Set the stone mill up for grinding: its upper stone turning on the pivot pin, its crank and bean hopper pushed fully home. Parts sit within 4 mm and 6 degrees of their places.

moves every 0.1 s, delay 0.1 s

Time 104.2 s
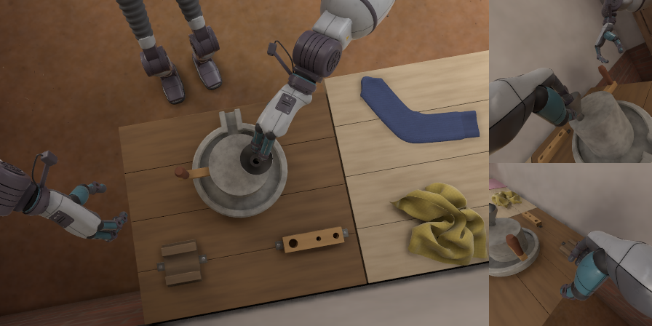C582 R419732257524593528554512416062t521516653i530599654m506599654e298706326 L511730291477584451541554574000t522455653i530435655m505434655e598696431

L501512501
L500509501
L500504500
L500504500500500500500
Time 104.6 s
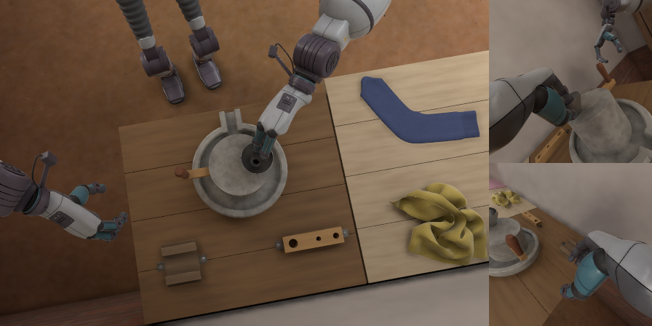C582 R419732257524593529554512416062t521516653i530599654m506599654e298706326 L512734291475582448540557572000t522455653i530435655m505434655e597700434

hold
hold
hold
L500502500t501491497i500505498m500504498
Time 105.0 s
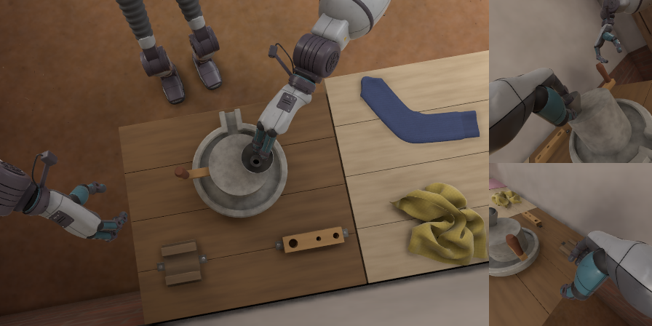C582 R419732257524593528554512417062t521516653i530599654m506599654e298706326 L512734292475581447540558571000t522455653i530435655m505434655e597700434

L500500500t500501500i500501500m500501500
Li500499500m500499500
hold
Lt500500499i500499500m500499500
